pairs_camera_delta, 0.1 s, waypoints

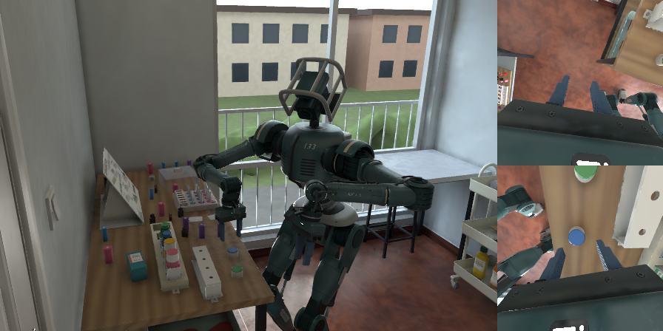R -69 271 1578, -2 95 30, -87 14 -48, 60. L 161 279 1233, -17 98 11, -39 -17 91, 40. Base. Camera 853, 1 -95 -32

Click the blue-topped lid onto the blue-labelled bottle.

R: position x=+10 y=+12 z=+9 rotation rx=+0.5 ry=-3.2 rz=-1.4 | L: position x=-1 y=+0 z=+0 rotation rx=+0.0 ry=+0.2 rz=-0.1 | base forward=+0 left=+0 turn_left=+0.0
